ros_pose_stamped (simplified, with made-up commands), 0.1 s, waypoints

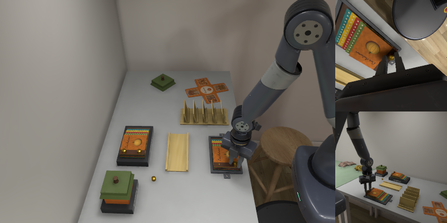R 365 -53 49, 0 0 -100, -89 45 0, 21. Base. Camera 475 604 869, 15 -74 -66, -99 -16 -5
pose: {position: {x: 0.3647, y: -0.0528, z: 0.0495}, orientation: {x: 0.523, y: -0.853, z: 0.001, w: 0.001}}
gripper: {position: 0.0213}
base: {forward: 0.0000, left: 0.0000, turn_left: 0.000}

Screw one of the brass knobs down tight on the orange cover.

pose: {position: {x: 0.3641, y: -0.0534, z: 0.0492}, orientation: {x: 0.783, y: -0.622, z: 0.001, w: 0.001}}
gripper: {position: 0.0207}
base: {forward: 0.0002, left: -0.0001, turn_left: 0.000}
